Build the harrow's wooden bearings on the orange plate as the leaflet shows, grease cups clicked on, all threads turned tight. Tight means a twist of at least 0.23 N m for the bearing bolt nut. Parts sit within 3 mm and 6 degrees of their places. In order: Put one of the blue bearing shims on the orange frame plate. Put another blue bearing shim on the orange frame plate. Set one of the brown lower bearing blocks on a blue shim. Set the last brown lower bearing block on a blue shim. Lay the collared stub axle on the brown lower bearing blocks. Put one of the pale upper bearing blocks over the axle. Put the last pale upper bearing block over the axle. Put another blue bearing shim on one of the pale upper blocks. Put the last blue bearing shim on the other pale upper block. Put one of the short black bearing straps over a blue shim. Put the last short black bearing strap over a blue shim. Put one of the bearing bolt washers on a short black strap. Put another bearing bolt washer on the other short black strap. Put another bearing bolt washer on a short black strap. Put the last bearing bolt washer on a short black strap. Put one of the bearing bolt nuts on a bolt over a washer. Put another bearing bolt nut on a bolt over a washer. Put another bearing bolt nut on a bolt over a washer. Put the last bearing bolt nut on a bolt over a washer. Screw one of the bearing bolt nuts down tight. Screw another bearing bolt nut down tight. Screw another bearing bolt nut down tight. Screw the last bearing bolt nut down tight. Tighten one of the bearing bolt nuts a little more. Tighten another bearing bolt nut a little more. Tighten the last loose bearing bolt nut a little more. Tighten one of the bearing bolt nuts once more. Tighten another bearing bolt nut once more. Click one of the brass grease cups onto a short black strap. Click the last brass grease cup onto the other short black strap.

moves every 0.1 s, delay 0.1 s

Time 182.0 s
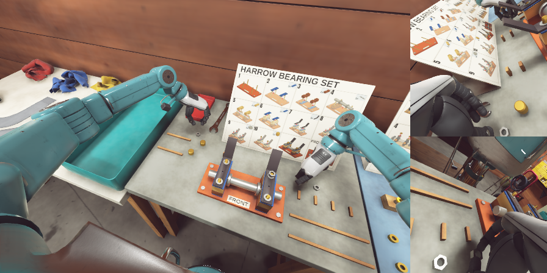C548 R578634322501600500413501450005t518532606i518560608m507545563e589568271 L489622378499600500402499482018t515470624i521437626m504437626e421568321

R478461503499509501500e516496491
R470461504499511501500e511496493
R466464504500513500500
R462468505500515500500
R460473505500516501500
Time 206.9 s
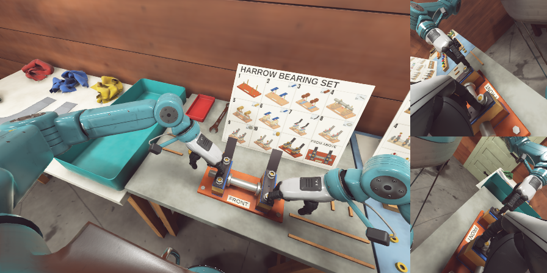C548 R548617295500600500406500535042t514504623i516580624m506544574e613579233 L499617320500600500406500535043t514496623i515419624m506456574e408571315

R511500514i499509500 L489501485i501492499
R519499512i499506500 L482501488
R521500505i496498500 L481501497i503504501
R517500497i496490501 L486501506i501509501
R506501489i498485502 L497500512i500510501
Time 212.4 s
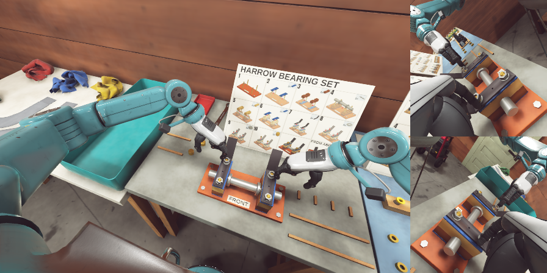C548 R557616312500600500406500535044t515504623i515582624m506544574e610577242 L502616337500600500406500535043t515495624i516418625m506456574e416571318

R492501511t500500499i499509499 L508501488i500490499
R504500514t501500500i499507499 L496501485i501493499
R514500513500500500500i498506499 L486501486i502495500
R520499509i498501500 L481501492i502500500
R520500502i498494501 L481501500i502506501
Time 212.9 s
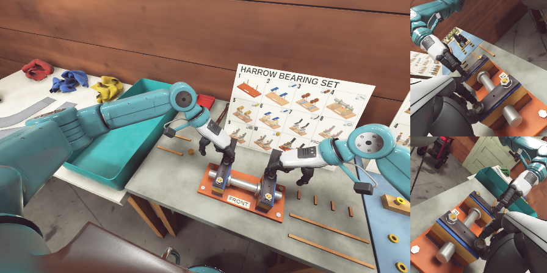C548 R555617315500600500406500534051t515504623i517597623m506544574e608577246 L504616332501600500406501534051t515495624i514402623m506456574e416572318

R512501493i499490501 L489501508i501510501
R501501486i501489502 L500501513i500510501
R489501486t498500500i502491501 L512500513t499500500i499507501
R480501490i503496501 L519500511
R480502498i502502500 L519500503i498496500
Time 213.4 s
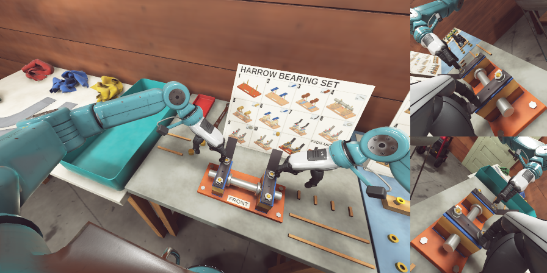C548 R558617313500600500406500535045t515504623i513584624m506544574e610577243 L501617336500600500406500535044t515495624i518417624m506456574e415571318

R485501506i502507500 L515501494i497491500
R497500512t501500500i500508500 L505502486i498489500e498499500
R508500514i499509500 L493502484t501500500i499490500
R517500512i498506499 L483501487500501500500i501494499
R521500508t501500500 L479501493i503501500
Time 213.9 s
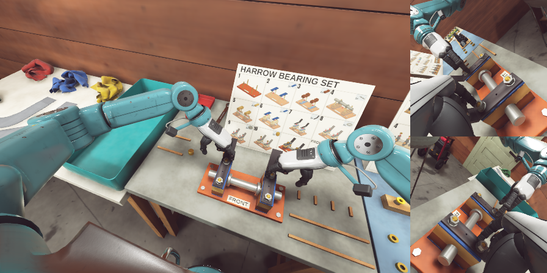C548 R554617314500600499406500534049t514504623i518592624m506544574e608578246 L505617333501600500406501534049t514495624i512406624m506456574e417571318

R518500499i498492500 L484501503i503508501
R510500491i499487502 L492500511i501511502
R497501486i501487502 L504500514i500510501
R486501486t499500500i503491501 L514499513i498506500
R480501492t500500499 L520500508
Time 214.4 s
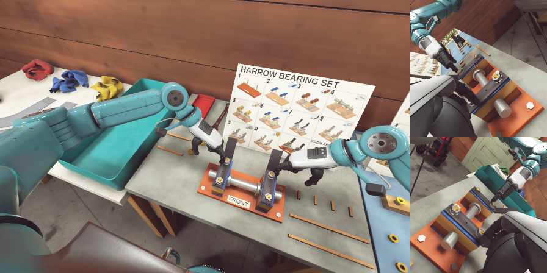C548 R559617314500600500407500535046t515504624i513587624m506544574e610577243 L500617335501600500407501536046t515495624i518413624m506456574e413571317

R481501500t500500499i502503501 L519501500i497495500
R489500508t500499500i501507501 L511501491t499500499i498492500
R500500513i500509500 L501501485i499491500
R511500514i498509499 L489500485t501501500i501493500
R519500512i498506499 L482500488t501501500i503497500
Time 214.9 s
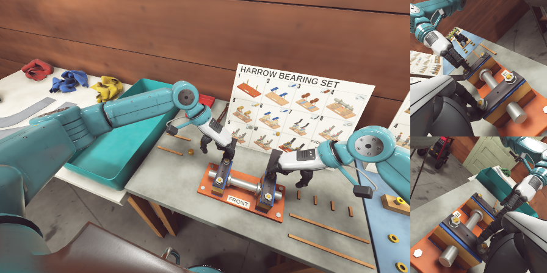C548 R553617313500600499406500534044t515504623i518583625m506544574e608578245 L506617335501600500406501535045t514495623i513414624m506456574e418572319

R521500505t500501500i496499500 L481501497i504504501
R517500496i497491501 L485501506i502509501
R505501488i499487502 L496501512i500511501
R493501486i502488501 L507500514i499509500
R483501489i503493501 L516500511t499500500
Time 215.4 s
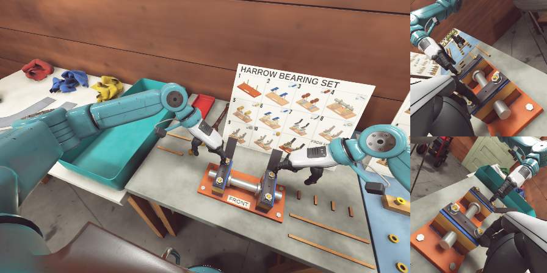C548 R560617315500600500406500535050t515504623i513595623m506544574e610577243 L499617333501600500407501535049t515496623i517407624m506456574e413571317

R479501495i503500500 L520500505t499500500i498499500
R484500503i502505501 L516500496i498494500
R492500510i501510500 L509500489t501500500i498490500
R504500513i499512500 L496501485t501500500i499489500
R513500514i498512499 L486502486i501492500
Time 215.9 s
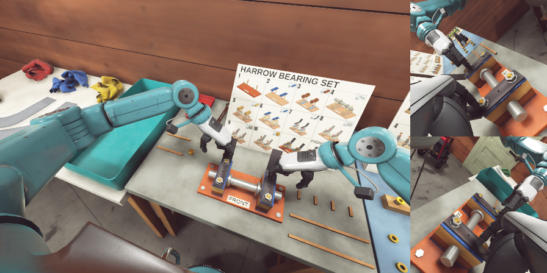C548 R553617313500600499406500534042t515505623i518580625m506544574e608578245 L506617335501600501406501535044t514496623i514416624m506456574e419572319

R519500512i497511499 L481503492i503498501
R521500508i495503499 L481503500i503503501
R515500498i494492501 L490503508i502506501
R505501489i496485503e508497489 L500503512i501511502
R492503487i497484503 L510502514i499515502
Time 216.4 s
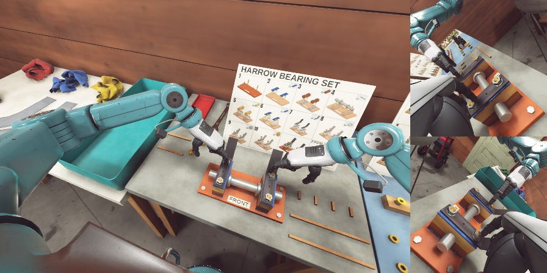C548 R559616315499600500406499534054t515505623i515603622m506544574e609577245 L500616332502600500407502536053t515495623i517399623m506456574e412571316

R484503490t499500500i502481503 L515502514t499500500i497516501
R482504494i503480502 L516503508i494517501
R489504503i504482501 L511504498i496517501e508499504
R498504509i503488501 L501504490i498510500
R509504512i503492501 L491503487t501500500i500505500
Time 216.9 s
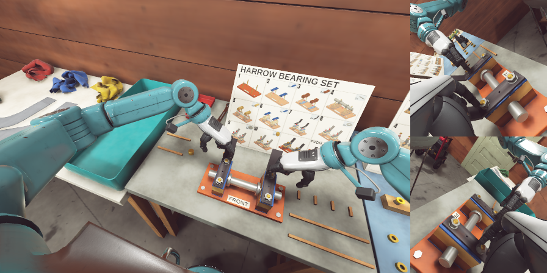C548 R553616313499600501406499535045t514505623i513586624m506544574e609578245 L506616336502600500406502535045t515495623i515415624m506456574e419571319

R518505510i501495501 L483504488i501503500
R523505506t501499500i500495500 L479505493i502504501
R522505501 L480504498i503509501
R517504498 L484503501i505515501
R512501495i500483501 L491501497i505521502
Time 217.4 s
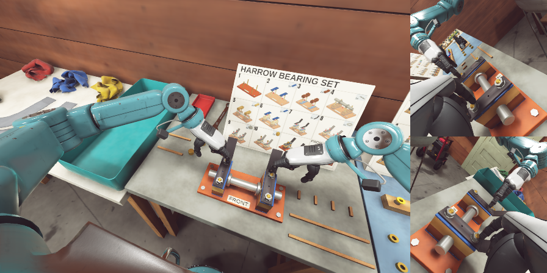C548 R558616316498600501406498534051t514504623i515596623m506544574e609576245 L501616332502600500406502535052t516495623i511399622m506456574e412571317

R504497494i500501500 L496500492i505523502
Ri499507500 L502500494t499501500i501504500
R502500499 Lt498501500i499494500
Ri499505500 Li498490500
Ri500502500 Lt501500500
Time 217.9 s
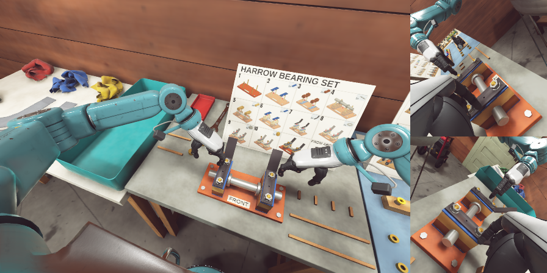C548 R562616314500600500406500534046t515504623i515587624m506544574e610576243 L499616330501600500406501535043t515496623i516418624m506456574e411570316

R498499501t500501498i500498495 L500500500t501499498i499499495
R494499502t500506493i500492487 L505500500500498500500t501495493i500507487
R489498503t501512484i501489484 L510499501500497500500t501489484i501511484
R482496504t501511485i502490488 L516496501500496500500t501489485i502510488
R477495506t501510490i502490495 L520495501500494501500t501489490i502510495
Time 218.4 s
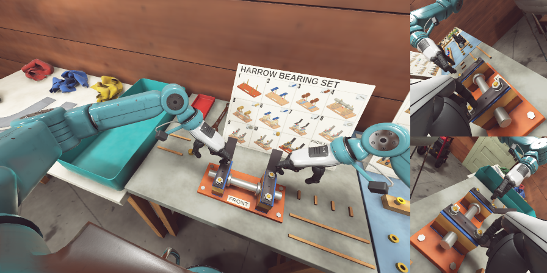C548 R560615315500600500406500535036t516510617i515580613m506544574e610576245 L501616330501600500406500533037t516490617i515420613m506456574e412571317

R476499507t501510496i501491499 L522499502500493501500t501490496i501509499
R476505506t501511499i500495500 L522506502500493500500t501489499i500507500
R480510505t501510500i500495500 L517511502500495499500t501491500i500505500
R486513503t500501500i500499499 L511513500500497500500t500499500i500501499
R493512502t499495499i500497499m500500499 L505512500t499504499i500503499m500500499
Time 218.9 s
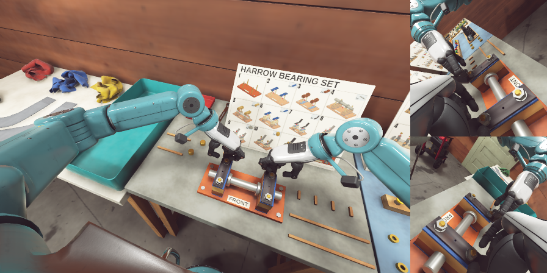C548 R548616318500600500406500534015t517527607i517569608m506544574e604578251 L512617331500600500403500523014t517474607i517432608m506456574e421573319

R497510500t500498500i500497500m501500500 L502509500t499504500i500503500m500500501
R500506500t500502500m500500501 L500505500t500498500
Rm500500501 L500502500m500500501
R500500500t500502500 Lt501495500
Rt500502499i500497499m500500499 Lt500499499i500502499
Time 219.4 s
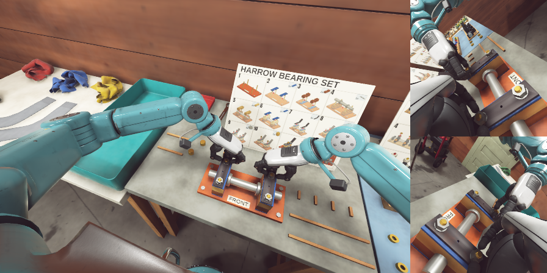C548 R546621318500600500406500534013t517527607i517565608m506543575e602580251 L513621331500600500402500521013t517474607i517435608m506457575e422575318

Rt500501500i500499500 Lt501498498i501504498m500500498
Rt500501499i500498499 Lt500501500i500501500m500500499
Rt500502500i500498500 Lt500497499i500503499
Rt501504500i501495500m500500501 Lt501490497i502510496m500500498
R501501500 Lt502481491i504517490m500500497
Rt501504500i501495500 L500500500t503479489i505520487m500500497
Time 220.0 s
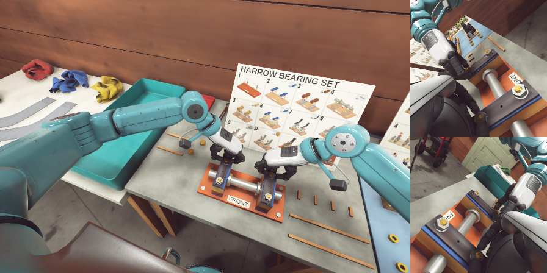C548 R546621318500600500406500535009t517529606i518563607m506543574e602580251 L513621331500600500402500521008t517471606i518438607m506457573e422575318

R501500500500501500500t500499500i500499500 L500500501501501500500i505520486m500500497
R501500500500508500500t501508496i502491495m500500498 L500500500500507499500t503478488i505523485m500500497
R501501500500515500500t502517490i503483488m500500497 L501500500500514499500m500500497
R501501500500518500500t503523486i505477483m500500497 L501500500500517500500m500500497
R501500500500518500500m500500497 L501501499500518500500t501479486i505523483m500500497
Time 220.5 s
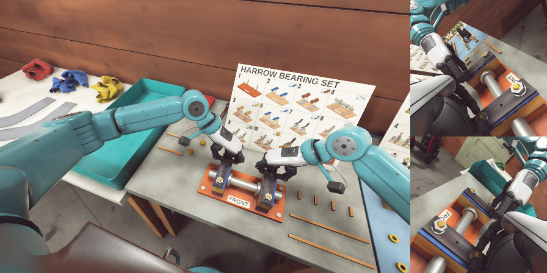C548 R546621318500600500409500542005t518532606i519560608m506543574e604581249 L513620331500600500404500528004t518466605i518438608m506457568e424574319

R501500500500518500500t504524485i504476483m500500497 L501501499500518500500
R501501500500519500500m500500497e503502491 L501501499500518500500m500499497
R501501500500519500500m500500497 L501501498500518500500
R501501500500519500500 L501501498500518500500
R501501500500516500500m500500497 L501501498500518500500
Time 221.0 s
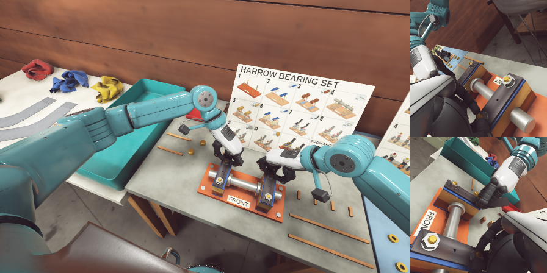C548 R546621318500600500430500572004t516533606i519560609m506543568e605583244 L514621331500600500420500560004t520466606i518439608m506456564e431573321

R501501500500512500500 L501501498500518500500
R501501501500507500500m500500497 L500501498500519500500
L500501498500518501500
L500501498500516501500
Rm500501498 L500501498500512500500
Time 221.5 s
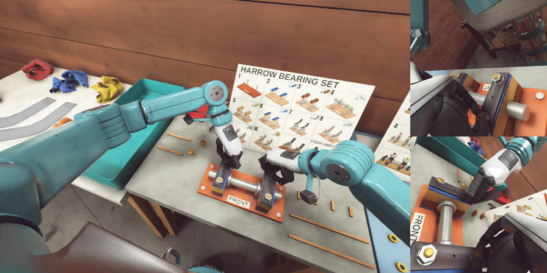C548 R546621318500600500444500583004t516533606i519560609m506543564e604584243 L514621331500600500443500582004t520466606i518439608m506456563e440572322

L500501499500507500500
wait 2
Rt504519489i503480487 Lt499483490i504519487
R501500500t501507497i501493497 L499500499t499494497i501507496
Rt500499500i500501500 Lt500501500i500499500
R501498500 L499498499t500502500
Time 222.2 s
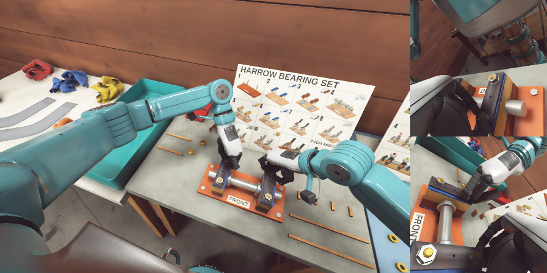C548 R546621318500600500444500583004t516533607i519560609m506544563e604584243 L514621331500600500452500588004t521467606i518439608m506456563e443571322

R500494499500496500500t500497500i499502500 L499494498500499500500t501503500i500498500e497495503
R499490497500489500500t500497501i500502500 L499490497500495500500t500503500i499497500
R497491493500477500500t500497500i499504500m500500501 L496490490500484500500t499502500m500501504
R496495490500467500500t501499500i500503499m500499506 L493493484500473500500t498501500m500500506
R495497489500462500500i499502499m500498507 L490497480500467499500t498501500i500499499m500500506
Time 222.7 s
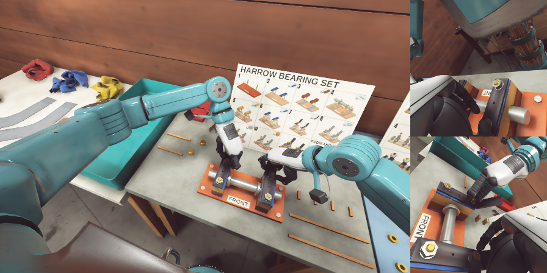C548 R546618317500600500431500572009t516530607i519563609m506544563e606582244 L513617329500600500444500583009t520470606i517436608m506456564e438570323

R495498489500460500500i499500499m500499507 L491498480500466499500t498500500m500500506
R495498489500460500500m500500506 L491500479500465500500m500500505
R495499489500460500500 L491502480500466500500m500500504
R495500489500460500500m500501503 L493506482499471499500
R495500489500460500500 L495509486499478499500
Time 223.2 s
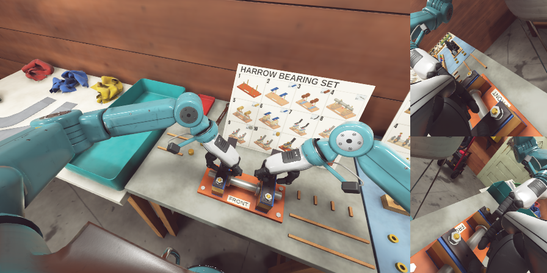C548 R543617311500600500400500509010t517530607i517565608m506543572e604577252 L508617318500600502406499534010t518470606i517435608m506456573e417573317

R495501489500461500500 L497510492499488500500
R496502489500461500500 L499509497
R496502489500460499500 L499506500500499500500i500501500
R495502489500461499500
R495504490500465499500e486487519
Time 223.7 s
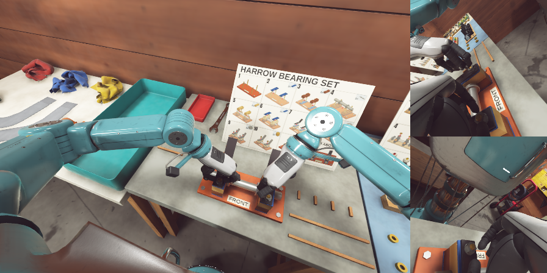C548 R541617305499600501416500446010t517530607i517565608m506544574e595574263 L507621314500600501401500514010t518470606i517435608m506456574e412576313

R496507492500471500500e491483517
R499509495499483500500e495488511
R500510498499493500500e497495504
R500507500
hold
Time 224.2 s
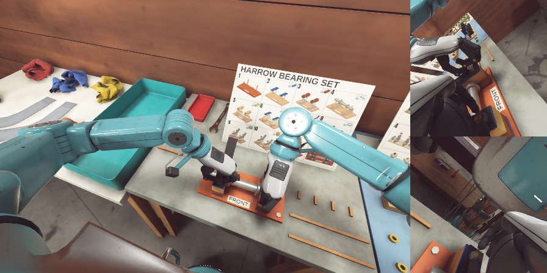C548 R540621301500600500452500412010t517530607i517565608m506544574e590569270 L507621314500600501401500514009t518470606i518435608m506456574e412576313

hold
hold
R499499500t501505500i501495500 L501500500t500495500i501505500
R499498500
Ri501495500 Li501505500
R499499500500502500500t500498499i500499499 L500500500500501500500t500502500i500501500
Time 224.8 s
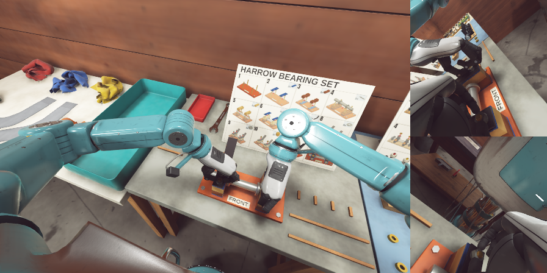C548 R539621301500600500452500412006t517532607i518562608m506544574e590569270 L507621314500600501401500514005t518468606i518438608m506456574e412576313

R499500500500508500500t501508495i502491495m500500499 L500500500500508500500t500493496i501509495m500500499
R500500500500514500500t502518489i503483489m500500497 L500501500500515500500t502483490i503517489m500500497
R501500501500518500500t503524485i505479485 L501500500500518500500t503477486i505522484
R501500500500519500500i504479485m500500497 L501500499500518500500m500500497
R501500500501519500500t504524484i504477484m500500497 L501500499500518500500t502476485i505524483m500500497
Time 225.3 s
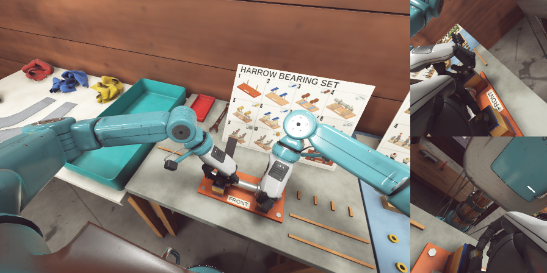C548 R539621301500600500438500422004t517533606i519560607m506544571e593570267 L507621314500600501405500531004t519467606i519439608m506456571e414575315

R500500500500518500500m500500497 L501501499500519500500m500500497
R500500501500518500500m500500497 L501501499500519500500m500500497
R500500500500518500500m500500497 L501501499500519500500m500500497
R500500500500519500500e513500488 L500501498500519500500
R500500500500519500500m500500497 L500501498500518500500m500500497e514496506
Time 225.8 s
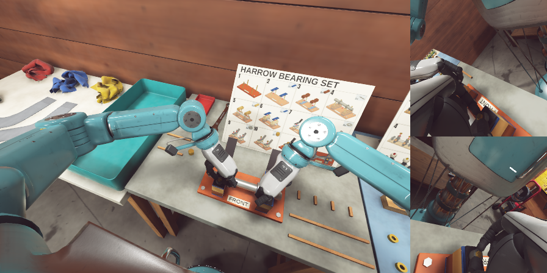C548 R539621301500600501415500447004t518533607i518560608m506544567e599572261 L507621314501600501421500561004t520467606i518439609m506456567e420574318

R500500501500518500500 L500501498499518500500
R500500501500518501500 L500501498499518500500
R500500501500516501500m500501498 L500501498500516500500m500499498
R500500501500512500500 L500501498500513500500
R500500501500507500500 L500501498500508501500
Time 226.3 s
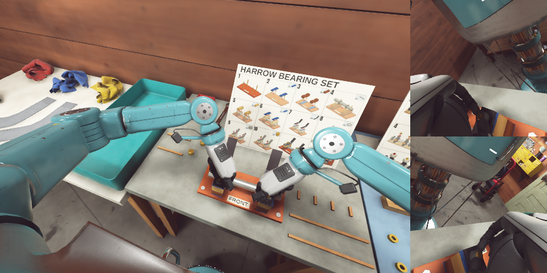C548 R539621301500600500403500477004t516533607i518560608m507544564e605573254 L508621314501600500444500583004t520467606i518439609m507456564e428573320

hold
hold
R500500501500506500500 L499501499500507500500
R500500501500512500500 L500501498500514500500
R500500501501514500500 L500501498500517500500
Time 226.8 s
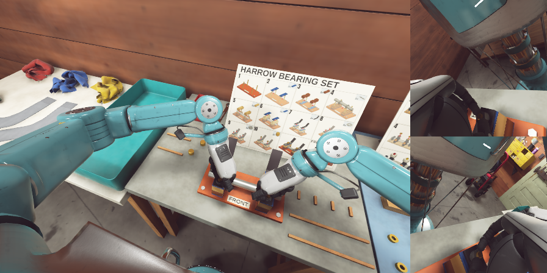C548 R539621301500600500401500486005t516533607i518560608m507545563e606573252 L508621314501600501452500588004t520467607i518439609m506455563e431572321

R500500501501514499500 L499502498499518500500
R500500501500512500500 L499502498500516500500
R500500501500510500500 L499502498500512501500t498476484i506524481
L498502498500507501500
hold
